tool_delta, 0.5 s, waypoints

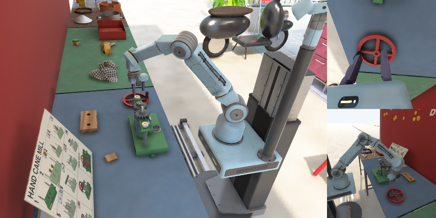R -122 734 1237, 5 100 -8, -84 0 -54, 46. Base. Camera 1650, 3 57 82, 100 -5 0

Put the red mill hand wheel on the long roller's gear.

R445482565503489451500 B500500500
